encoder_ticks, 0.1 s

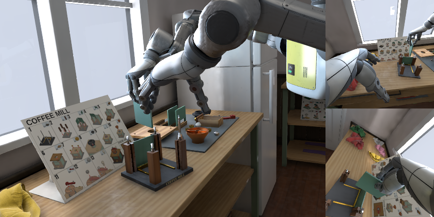R joints 97 47 -95 106 62 -45 63, 694 -1 276, 4 2 -100, 83 55 4, 0, tips 17 41 133, 26 57 135, 8 57 135, -11 47 60. L joints 22 80 0 105 110 -67 12, 582 419 342, -9 -51 -86, -94 33 -10, 104, tips 9 10 133, 25 -112 135, 6 -113 135, -11 -113 131. Torso joints 751. Base. Camera 612 1021 473, 1 -97 -23, -100 1 -8
3153,2580,964,3258,2755,1537,2766,0,17,41,133,26,57,135,8,57,135,-11,47,60,2302,2956,2050,3243,3304,1287,2189,104,9,10,133,25,-112,135,6,-113,135,-11,-113,131,751,0,0,2048

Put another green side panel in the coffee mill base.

3169,2505,968,3184,2802,1573,2694,0,19,66,123,22,44,130,6,46,128,-11,47,60,2302,2956,2051,3243,3305,1287,2189,104,9,10,133,25,-112,135,7,-113,135,-11,-113,131,750,0,0,2048
